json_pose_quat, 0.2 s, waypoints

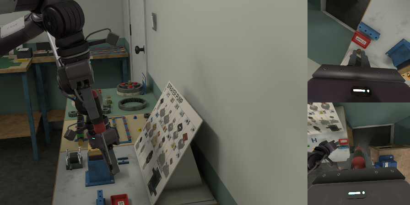R 483 -273 366, 21 0 -98, 7 -100 1, 29. L 514 -109 123, 26 -17 -95, -43 86 -27, 14. Base. Camera 539 -1042 646, 10 94 -33, 99 -11 -3
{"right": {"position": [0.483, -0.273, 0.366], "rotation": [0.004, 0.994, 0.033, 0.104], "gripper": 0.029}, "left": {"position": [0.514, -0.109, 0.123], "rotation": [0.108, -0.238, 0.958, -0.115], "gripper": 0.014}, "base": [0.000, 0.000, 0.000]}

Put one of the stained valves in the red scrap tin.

{"right": {"position": [0.483, -0.271, 0.367], "gripper": 0.000}, "left": {"position": [0.527, -0.145, 0.057], "rotation": [0.145, -0.035, 0.981, -0.122], "gripper": 0.011}}
